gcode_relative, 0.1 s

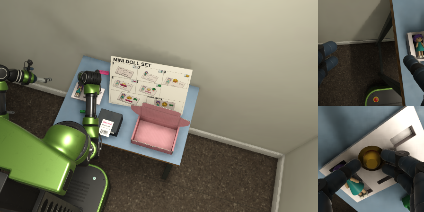R 538 -34 834, 0 0 -100, -48 -88 0, 28, tips 0 -23 145, 12 22 146, -12 22 147. L 481 190 973, 56 -10 -82, -16 -99 0, 94, tips 0 56 145, 12 -55 147, -12 -55 146. Base. Camera -129 -522 2477, 38 5 -92, 27 -96 6

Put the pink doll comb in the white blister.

T1 G91 G1 X-0.1 Y0.0 Z4.8 A0.0 B0.0 C0.0 S28.0
T2 G91 G1 X0.0 Y0.0 Z0.0 A0.0 B0.0 C0.0 S94.7
